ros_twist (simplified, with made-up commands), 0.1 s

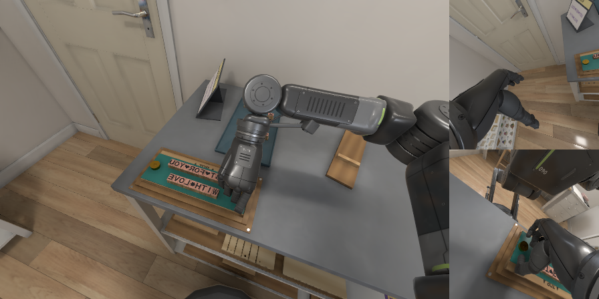R 376 -114 32, 0 0 -100, -87 49 0, 28, tips 16 17 107, 16 77 107, 6 44 74, -10 41 65, -22 40 57. L 385 334 276, 0 0 -100, -100 0 0, 96, tips 15 12 123, 21 -106 124, 4 -106 125, -13 -107 122, -28 -104 102. Base. Head -12 35. Camera 197 -17 407, 64 -17 -75, -20 -98 5

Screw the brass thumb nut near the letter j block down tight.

right_twist: {linear: {x: 0.008, y: 0.016, z: 0.218}, angular: {x: 0.00, y: 0.00, z: 0.00}}
right_gripper: {position: 0.028}
right_thumb: {thumb_x: 0.000, thumb_y: 0.000, thumb_z: 0.000}
right_index: {index_x: 0.000, index_y: 0.000, index_z: 0.000}
right_middle: {middle_x: 0.000, middle_y: 0.000, middle_z: 0.000}
right_ring: {ring_x: 0.000, ring_y: 0.000, ring_z: 0.000}
right_little: {little_x: 0.009, little_y: -0.003, little_z: 0.011}
left_twist: {linear: {x: 0.000, y: 0.000, z: 0.000}, angular: {x: 0.00, y: 0.00, z: 0.00}}
left_gripper: {position: 0.096}
left_thumb: {thumb_x: 0.000, thumb_y: 0.000, thumb_z: 0.000}
left_index: {index_x: 0.000, index_y: 0.000, index_z: 0.000}
left_middle: {middle_x: 0.000, middle_y: 0.000, middle_z: 0.000}
left_ring: {ring_x: 0.000, ring_y: 0.000, ring_z: 0.000}
left_little: {little_x: 0.000, little_y: 0.000, little_z: 0.000}
cmd_vel: {linear: {x: 0.000, y: 0.000}, angular: {z: 0.00}}
head: {pan: 0.00, tilt: 0.00}
